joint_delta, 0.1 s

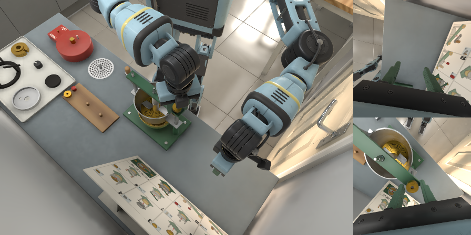R joints 103 -14 -92 50 -87 89 -151, 494 124 222, 0 0 -100, -57 82 0, 40. L joints 90 34 -81 61 80 -89 95, 593 307 153, 0 0 -100, 93 -36 0, 60. Torso joints 502. Base. Camera 832 217 884, -42 -11 -90, -32 95 3

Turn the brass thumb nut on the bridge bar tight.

R500500500500500499504461
